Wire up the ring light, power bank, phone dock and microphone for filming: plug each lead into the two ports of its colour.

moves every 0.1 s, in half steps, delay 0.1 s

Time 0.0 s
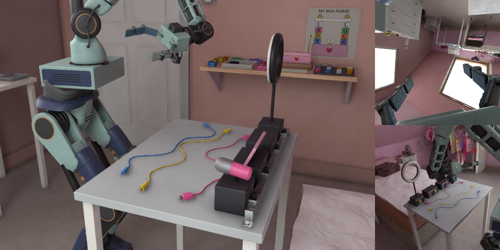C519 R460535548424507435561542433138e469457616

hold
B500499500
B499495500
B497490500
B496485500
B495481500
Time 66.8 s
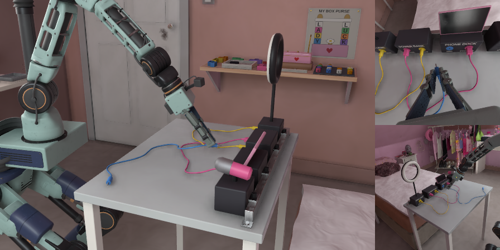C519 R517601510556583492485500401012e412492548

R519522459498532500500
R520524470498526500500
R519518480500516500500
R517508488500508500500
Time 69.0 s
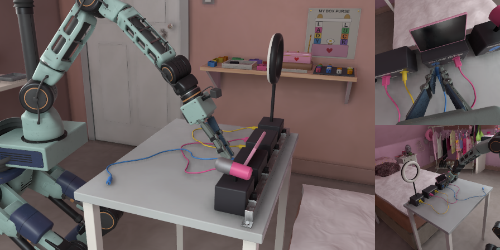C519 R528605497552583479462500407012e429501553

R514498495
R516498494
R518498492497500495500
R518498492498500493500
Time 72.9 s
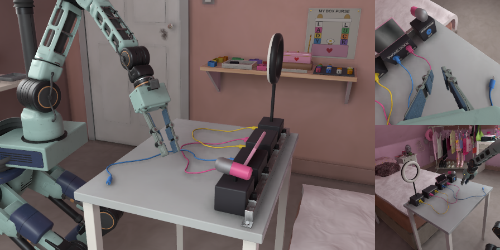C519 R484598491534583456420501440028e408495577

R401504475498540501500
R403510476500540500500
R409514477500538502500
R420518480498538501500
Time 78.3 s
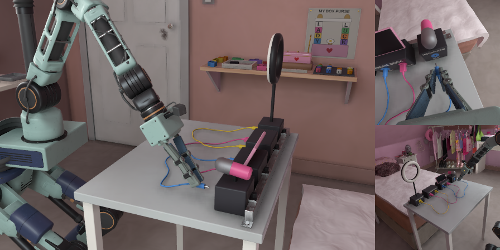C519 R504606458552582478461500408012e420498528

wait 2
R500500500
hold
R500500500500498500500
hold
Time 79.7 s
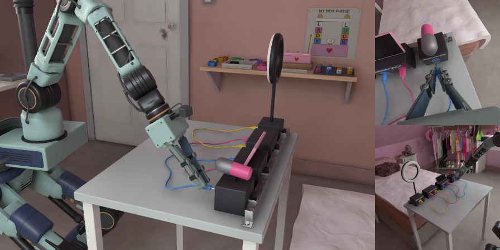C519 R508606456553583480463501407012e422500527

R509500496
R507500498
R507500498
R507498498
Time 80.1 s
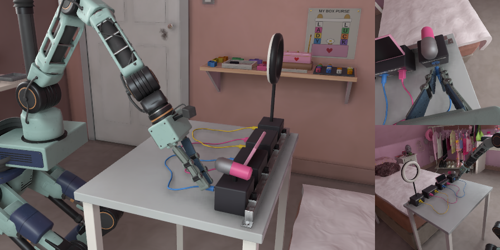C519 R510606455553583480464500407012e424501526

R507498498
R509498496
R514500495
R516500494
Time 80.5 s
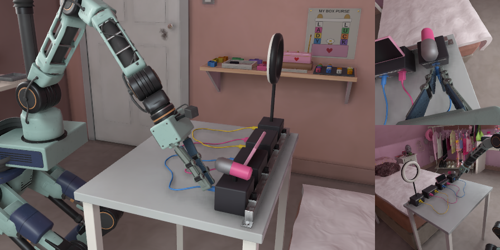C519 R511606454552583480464501407012e425502526

R518500494497500497500
R520498493497500495500
R523498491498500493500
R527498490
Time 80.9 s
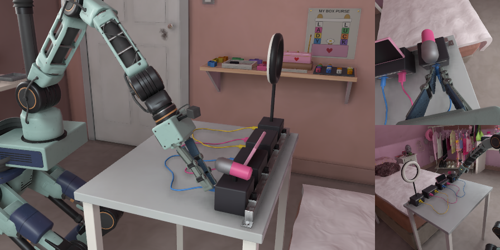C519 R512606454552583480464500407012e426502525

R530498489496502493500
R530498489
R527498490496500491500
hold
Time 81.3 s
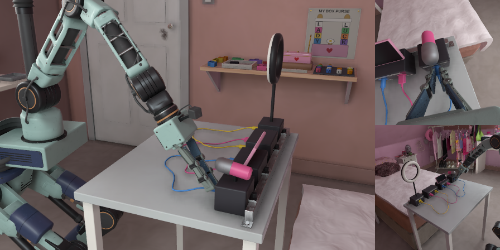C519 R513606454553583480464500407012e427503525

hold
hold
R518496494497500497500
R509496498500500502500
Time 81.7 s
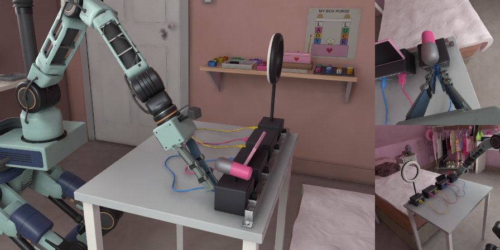C519 R513606454553582480464501407012e426503524

R502498500
R498498501499500498500
R498498501
hold
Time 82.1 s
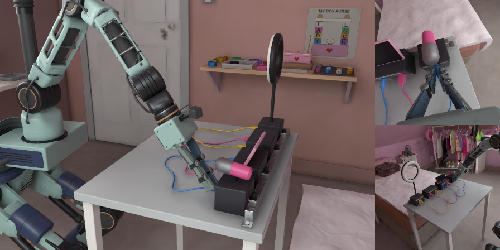C519 R513606454552583480464500407012e427503525

hold
R498498501500500500516
hold
hold
hold
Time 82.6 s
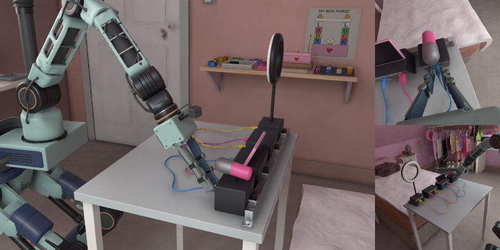C519 R512605454552583480464500407027e426502525

hold
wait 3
R495490503
R488478505
R480462507
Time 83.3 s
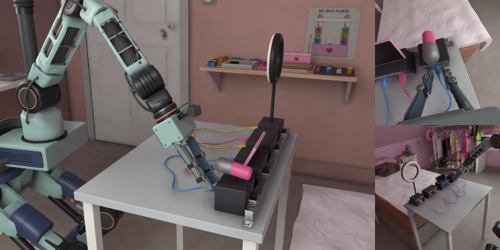C519 R512604454552583480464500407028e426502526

R470448511
R463438515
R459434516
R456436518
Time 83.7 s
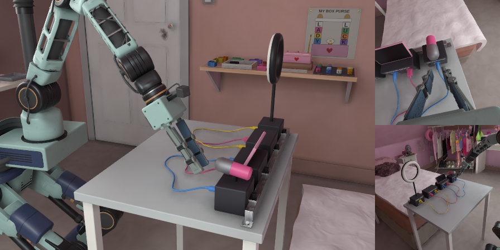C519 R505592457553583479464500407028e418496530

R457438516
R464450514
R475464510
R486478507
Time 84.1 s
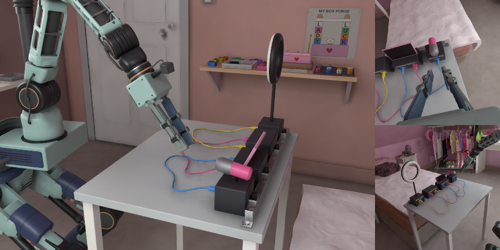C519 R496580460553582479464500407028e406490536

R495490503
R498498500
hold
hold
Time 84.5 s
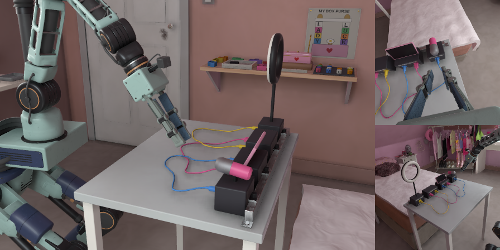C519 R495578461552583479464500407028e403489537

hold
hold
hold
hold
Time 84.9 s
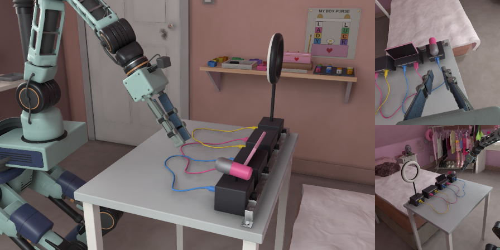C519 R495578461552583479464500407028e404489537

hold
hold
hold
hold
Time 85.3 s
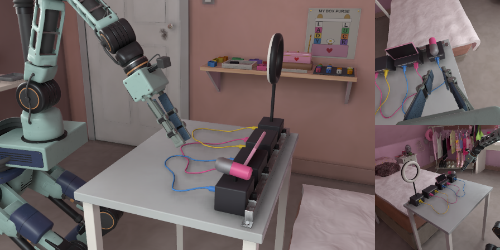C519 R495578461552583479464500407028e404489537

done
